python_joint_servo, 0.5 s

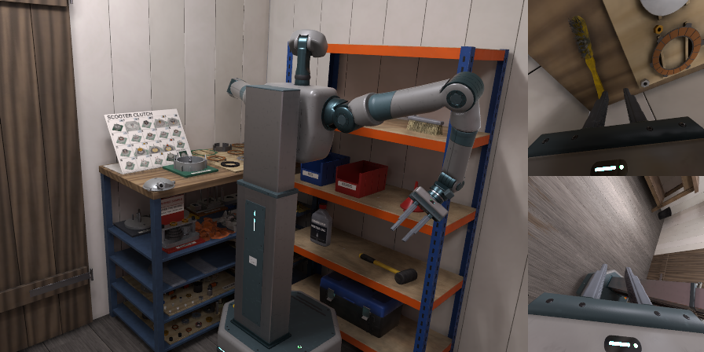R joints 10 112 -77 124 -71 61 -34, 16 -529 867, -64 30 -71, -31 74 60, 42. L joints 101 70 -120 57 -93 66 -117, 583 828 926, 10 31 -94, -95 31 0, 36. Torso joints 716. Base. Camera -1331 -1232 1470, 67 69 -28, 73 -69 4
right.servo_j([0.172, 1.957, -1.336, 2.165, -1.245, 1.067, -0.602])
right.gripper.move(0.042)
left.servo_j([1.763, 1.217, -2.097, 1.003, -1.630, 1.144, -2.047])
left.gripper.move(0.036)
torso.move(0.716)
base.move(0.000, 0.000, 0.000)

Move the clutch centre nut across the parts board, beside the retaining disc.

right.servo_j([0.173, 1.958, -1.332, 2.165, -1.241, 1.072, -0.602])
right.gripper.move(0.043)
left.servo_j([1.917, 1.438, -2.186, 1.240, -1.778, 1.117, -2.094])
torso.move(0.714)
